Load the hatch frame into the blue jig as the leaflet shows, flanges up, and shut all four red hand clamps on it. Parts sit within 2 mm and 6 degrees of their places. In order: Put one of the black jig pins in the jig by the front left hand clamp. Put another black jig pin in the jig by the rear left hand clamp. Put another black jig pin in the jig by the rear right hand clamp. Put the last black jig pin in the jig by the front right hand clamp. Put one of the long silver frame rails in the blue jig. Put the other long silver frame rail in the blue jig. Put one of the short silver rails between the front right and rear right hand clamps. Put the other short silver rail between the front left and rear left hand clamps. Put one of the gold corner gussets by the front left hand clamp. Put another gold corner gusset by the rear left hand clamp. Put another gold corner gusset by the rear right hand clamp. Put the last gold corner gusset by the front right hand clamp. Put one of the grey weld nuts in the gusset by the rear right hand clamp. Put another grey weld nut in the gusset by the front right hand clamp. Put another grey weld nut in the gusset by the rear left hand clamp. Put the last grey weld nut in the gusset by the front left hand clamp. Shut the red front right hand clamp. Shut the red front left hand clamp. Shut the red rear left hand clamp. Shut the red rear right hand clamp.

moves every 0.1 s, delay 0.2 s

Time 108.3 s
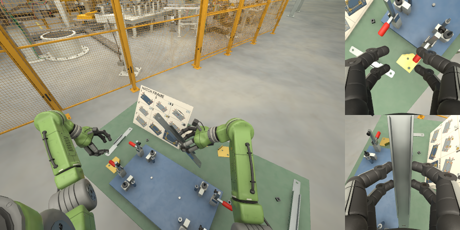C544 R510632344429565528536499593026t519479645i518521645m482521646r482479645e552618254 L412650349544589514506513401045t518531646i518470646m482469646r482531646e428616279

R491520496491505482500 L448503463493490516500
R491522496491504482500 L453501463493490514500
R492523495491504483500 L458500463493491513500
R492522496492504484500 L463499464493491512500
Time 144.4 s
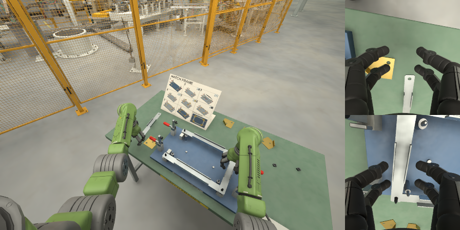C544 R576671334500600500407500536046t519469647i518531647m482531647r482469646e556623261 L443683382500600500410500544045t518531646i518470646m482469646r482531646e448617305

R503481522500475500500
R503486517500485500500
R502490511500492500500
R501495505
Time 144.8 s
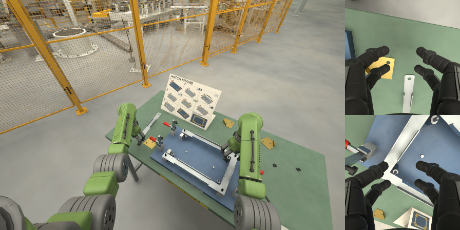C544 R576661344500600500400500491046t519469647i518531647m482531647r482469646e559618271 L443683382500600500410500544045t518531646i518470646m482469646r482531646e448617305

hold
hold
hold
hold
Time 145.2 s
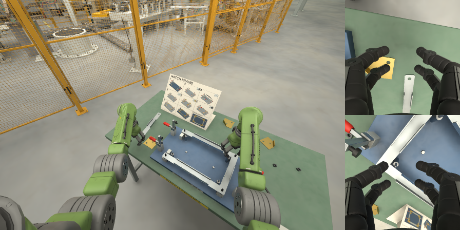C544 R577658347500600500401500484046t519469647i518531647m482531647r482469646e559616275 L443683382500600500410500544045t518531646i518470646m482469646r482531646e448617305

hold
L501499499
hold
hold
L500499499
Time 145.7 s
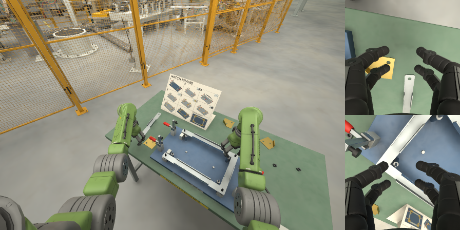C544 R577658347500600500401500484046t519469647i518531647m482531647r482469646e559616274 L443683382500600500410500544045t518531646i518470646m482469646r482531646e448617305

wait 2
B504499500
B512498500
B521496500
B529494499
B536492499
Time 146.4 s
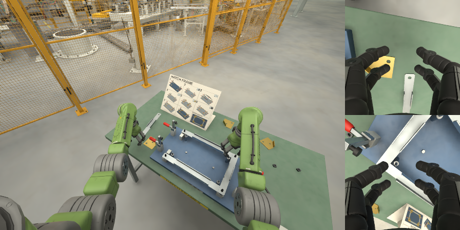C544 R577658348500600500401500484046t519469647i518531647m482531647r482469646e560616276 L443683383500600500410500544045t518531646i518470646m482469646r482531646e448617307

B543491499
B547490499
B550490499
B552489499
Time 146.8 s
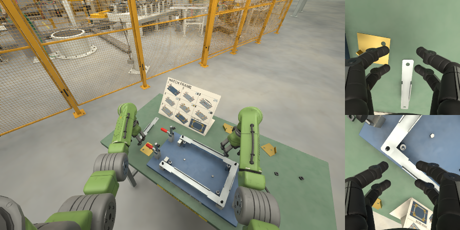C544 R577658348500600500401500484046t519469647i518531647m482531647r482469646e560616276 L443683383500600500410500544045t518531646i518470646m482469646r482531646e448617306

B553489499
B551489499
B548490499
B544491499
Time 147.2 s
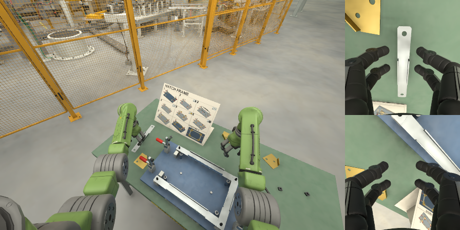C544 R577658347500600500401500484046t519469647i518531647m482531647r482469646e559616275 L443683382500600500410500544045t518531646i518470646m482469646r482531646e448617305

B538493499
L499498497501500500500 B530494500
B522495500
B514497500
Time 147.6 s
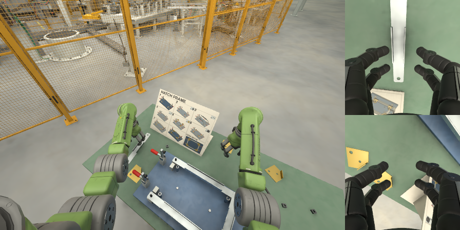C544 R577659346500600500401500484046t519469647i518531647m482531647r482469646e559616273 L443683381500600499410500544045t518531646i518470646m482469646r482531646e447617303

hold
hold
hold
hold
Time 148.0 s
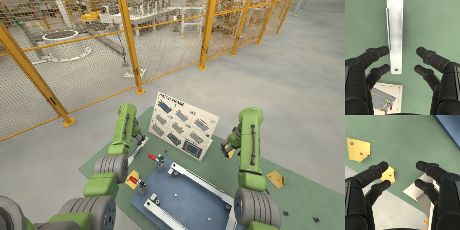C544 R577659346500600500401500484046t519469647i518531647m482531647r482469646e559616273 L443683381500600500410500544045t518531646i518470646m482469646r482531646e447617303

hold
hold
hold
hold
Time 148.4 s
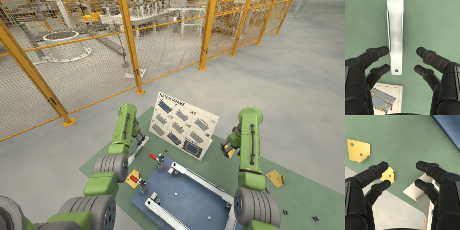C544 R577658347500600500401500484046t519469647i518531647m482531647r482469646e560616275 L443683382500600500410500544045t518531646i518470646m482469646r482531646e448617305

hold
hold
L500499497
L500500491
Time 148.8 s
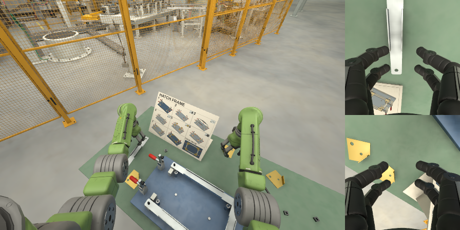C544 R577659347500600500401500484046t519469647i518531647m482531647r482469646e559616274 L443683382500600500410500544045t518531646i518470646m482469646r482531646e448617304

L499502484
L499507477
L500511476
L500513482
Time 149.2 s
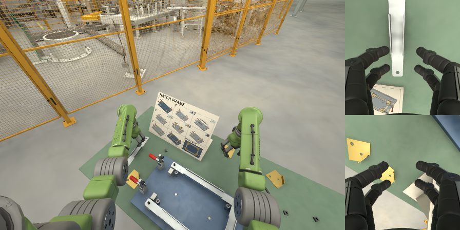C544 R577659347500600500401500484046t519469647i518531647m482531647r482469646e559616274 L443683379500600500410500544045t518531646i518470646m482469646r482531646e448619301

L500511491
hold
L500503499
hold
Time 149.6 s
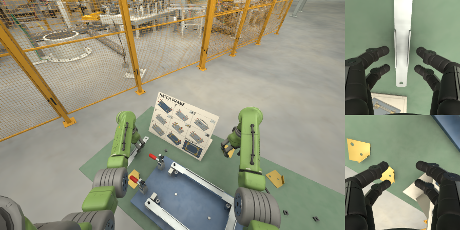C544 R577658347500600500401500484046t519469647i518531647m482531647r482469646e559616275 L443688373500600501410500544045t518531646i518470646m482469646r482531646e448625295

hold
hold
hold
L501498498
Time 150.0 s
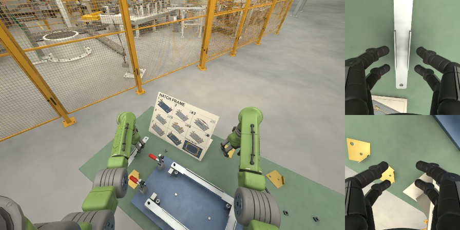C544 R577659347500600500401500484046t519469647i518531647m482531647r482469646e559616274 L443689372500600500410500544045t518531646i518470646m482469646r482531646e448625295

hold
hold
hold
L500506499
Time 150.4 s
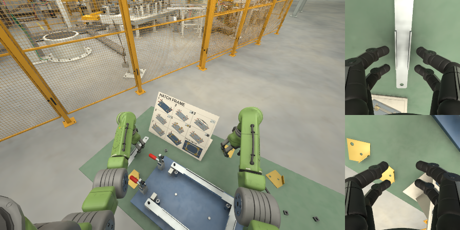C544 R577658347500600500401500484046t519469647i518531647m482531647r482469646e559616275 L443689372500600500410500544045t518531646i518470646m482469646r482531646e448625295

L499512499
L499515499
L499514500
L500511500
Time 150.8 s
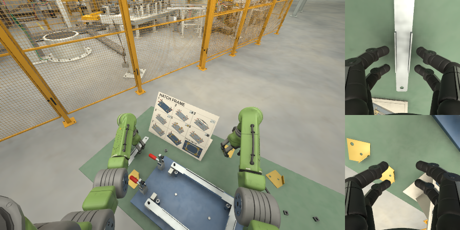C544 R577658347500600500401500484046t519469647i518531647m482531647r482469646e559616275 L443692372500600500410500544045t518531646i518470646m482469646r482531646e448625295

L500507499
L501502499
hold
hold
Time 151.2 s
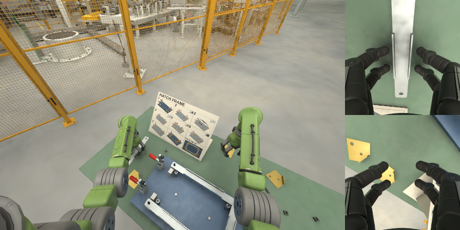C544 R577658347500600500401500484046t519469647i518531647m482531647r482469646e559616274 L443696373500600500410500544045t518531646i518470646m482469646r482531646e448626296

hold
Lt500495500i500505500m500505500r500495500
Lt500489500i500511500m500511500r500489500
Lt500489500i500511500m500512500r500488500
Lt500496499i500506499m500506499r500493499
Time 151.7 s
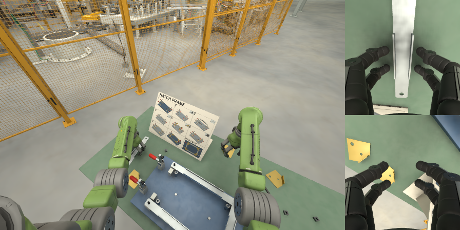C544 R577658347500600500401500484046t519469647i518531647m482531647r482469646e559616275 L443696373500600500410500544045t518530646i518470646m482469646r482531646e448626296

Lt500491496i500514495m500513495r500486495
Lt500484493i500524490m500523490r500477490
L500495498t500483493i500525490m500524490r500476490
L502487497t500484494i500524490
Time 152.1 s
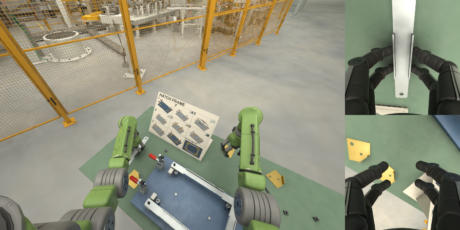C544 R577658347500600500401500484046t519469647i518531647m482531647r482469646e559616275 L443696373500600500410500544028t518522646i518478646m482478646r482522646e448626295

L507475494
L513464488500501500500
L520454482500502500500
L525449477499502500500
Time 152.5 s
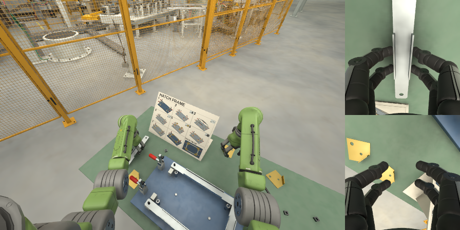C544 R577658347500600500401500484046t519469647i518531647m482531647r482469646e559616274 L444692371500600500410500544026t518521646i518479646m482479646r482521646e449626293

L530448473499502500500
L532450471499503500500
L534453469499503500500
L536456468499503500500
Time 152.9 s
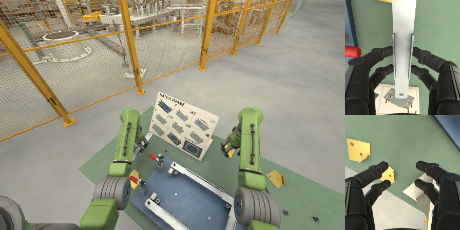C544 R577658347500600500401500484046t519469647i518531647m482531647r482469646e559616275 L454673363500600501411499546026t518521646i518479646m482479646r482521646e452624286

L540462465498503499500
L543468462498503499500
L544478458498503500500
Re500501501 L543489454499503500500e506485468
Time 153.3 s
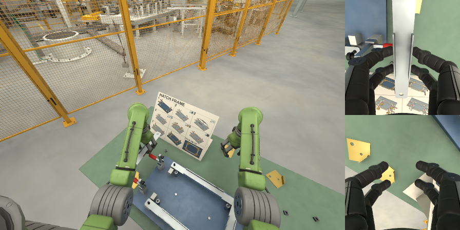C544 R577659347500600500401500484046t519469647i518531647m482531647r482469646e559616275 L468655350500600501413499550026t518521646i518479646m482479646r482521646e457617277

L535502452499503499500e500494466
L523513452
L511525459498502500500
L504535469
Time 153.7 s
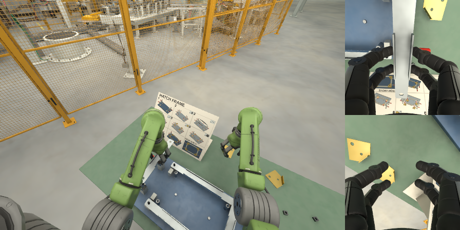C544 R577659347500600500401500484046t519469647i518531647m482531647r482469646e559617275 L485651333500600501415499553026t518521646i518479646m482479646r482521646e459613263

L501539480
L499535489
L499526495500500499500
L500518497
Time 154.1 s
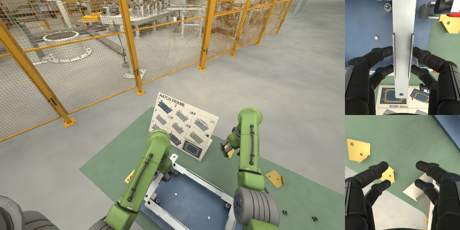C544 R577659348500600500401500484046t519469647i518531647m482531647r482469646e559617276 L488664320499600500416499555026t518521646i518479646m482479646r482521646e456620253

L500510498
hold
hold
hold
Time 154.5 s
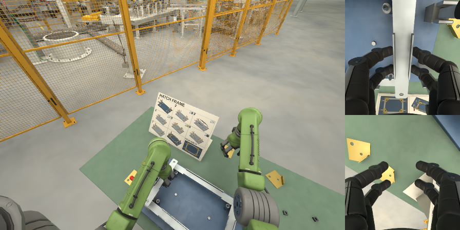C544 R577659347500600500401500484046t519469647i518531647m482531647r482469646e559617275 L488673319500600500416500555026t518521646i518479646m482479646r482521646e454624251

L500499499
hold
L500500499
hold
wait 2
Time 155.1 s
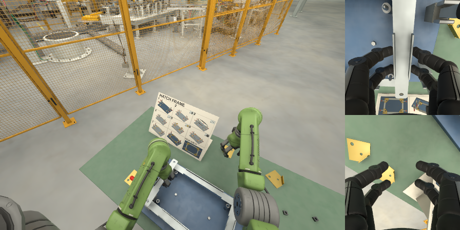C544 R577659347500600500401500484046t519469647i518531647m482531647r482469646e559617275 L488673319500600500416500555026t518521646i518479646m482479646r482521646e454625251

L500502500
L500505500
L500507499500500501500
L499507499
L499507499
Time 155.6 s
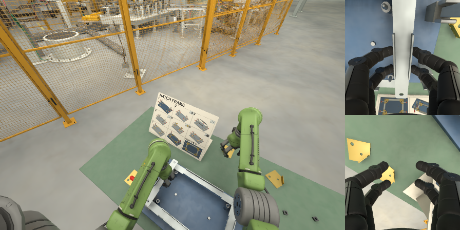C544 R577659347500600500401500484046t519469647i518531647m482531647r482469646e559617275 L488674319500600500416500555026t518521646i518479646m482479646r482521646e455625251

L499507499
L500507499
L500507499
L499507499
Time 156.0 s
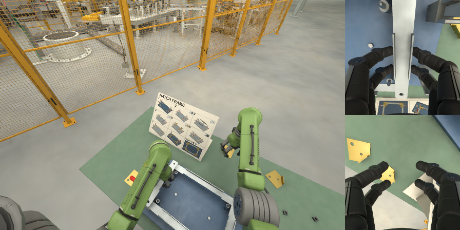C544 R577659347500600500401500484046t519469647i518531647m482531647r482469646e559617275 L488678319499600500416499555026t518521646i518479646m482479646r482521646e455626251

L499506499
L499504499
L499502499
hold
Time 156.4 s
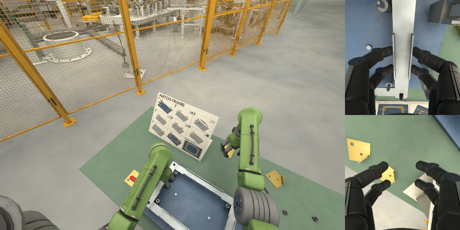C544 R577659348500600500401500484046t519469647i518531647m482531647r482469646e559617275 L488681319499600500416499555026t518521646i518479646m482479646r482521646e454628251

hold
L499500499t500488496i500518493m500518494r500482493
L499501499t500496499i500506498m500506498r500494498
Lt500501500i500499500m500499500r500501500
Lt500501500i500499500m500499500r500501500
Lt500502500i500499500m500499500r500502500
Lt500502500i500498500m500498500r500502500
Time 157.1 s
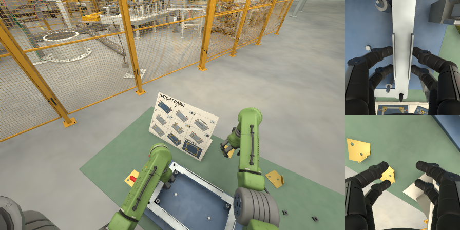C544 R577659348500600500401500484046t519469647i518531647m482531647r482469646e559617275 L488682319499600500416499555028t518522646i518478646m482478646r482522646e454628251

Lt500506500i500494500m500495500r500506500
L499498499t500506500i500493500m500493500r500507500
L499491499
L498484500t500503500
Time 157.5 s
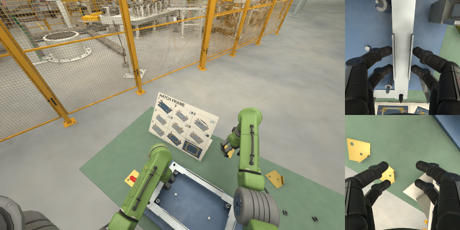C544 R577659348500600500401500484046t519469647i518531647m482531647r482469646e559617275 L488682319499600500416499555035t518525646i518474646m482475646r482525646e454628250

L491477504m500499501
L481476510t500501501
L469483518500495500500
L459494523500489500500
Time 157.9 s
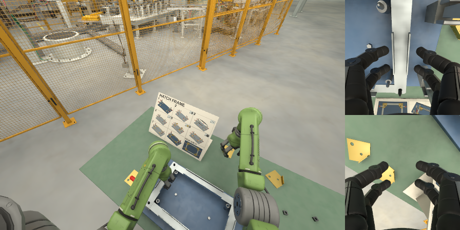C544 R577659348500600500401500484046t519469647i518531647m482531647r482469646e559617275 L487677320499600500416499555045t518531646i518469646m482469646r482530646e454626251

L454505525500479500500
L454513525500471500500
L459518522501469500500
L464519518501472501500e496509513
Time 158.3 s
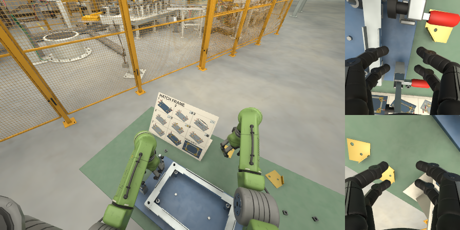C544 R577659348500600500401500484046t519469647i518531647m482531647r482469646e559617275 L472673329500600500409500542046t518531647i518469646m482469647r482531646e454624255

L471517515501478501500
L477514513501484501500
L484509510501490501500
L490507505501494500500
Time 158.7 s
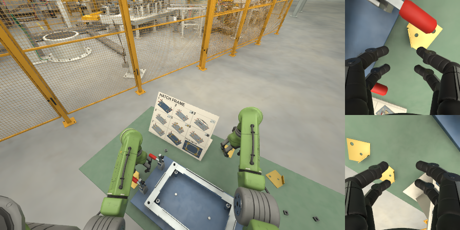C544 R577659347500600500401500484046t519469647i518531647m482531647r482469646e559617275 L458679336500600499400500507046t518531647i518469646m482469647r482531646e453626260

L495503502
hold
hold
hold
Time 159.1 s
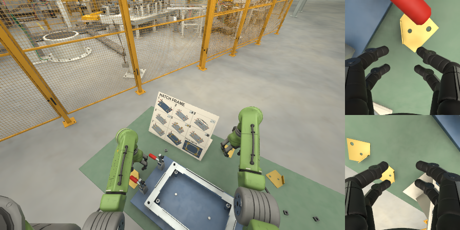C544 R577658347500600500401500484046t519469647i518531647m482531647r482469646e559617275 L452683340501600500400500494046t518531647i518469646m482469647r482531646e452627263

L500496494500499501500t500494500i500505501m500506500r500495501
L500494489500497501500t500488500i500510501m500512500r500490501
L501500487500493500500t500487499i500511500m500513499r500488500
L502510488500491500500t500494500i500506500m500506500r500494500
